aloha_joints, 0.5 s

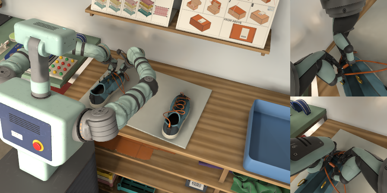R joints 91 31 -73 55 121 -70 64, 631 6 84, -49 47 -74, 87 15 -48, 6, tips 15 26 91, 15 52 91, 5 37 62. L joints 94 36 -80 82 80 -82 98, 629 38 84, -8 0 -100, -100 -2 8, 0, tips 15 -33 91, 16 -43 92, 6 -38 53. Torso joints 166. Base. Camera -445 -619 1123, 66 28 -70, 43 -90 5
[1.647, 0.629, -1.397, 1.423, 1.403, -1.436, 1.711, 0.00, 0.015, -0.033, 0.091, 0.016, -0.043, 0.092, 0.006, -0.038, 0.053, 1.583, 0.537, -1.273, 0.959, 2.112, -1.214, 1.123, 0.07, 0.015, 0.026, 0.091, 0.015, 0.052, 0.091, 0.005, 0.037, 0.062, 0.166, 0.000, 0.000, 0.000]

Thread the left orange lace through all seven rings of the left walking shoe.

[1.647, 0.629, -1.397, 1.424, 1.403, -1.435, 1.711, 0.01, 0.016, -0.041, 0.086, 0.018, -0.036, 0.087, 0.006, -0.038, 0.053, 1.576, 0.520, -1.286, 0.976, 2.080, -1.183, 1.149, 0.07, 0.015, 0.026, 0.091, 0.015, 0.052, 0.091, 0.005, 0.037, 0.062, 0.166, 0.000, 0.000, 0.000]
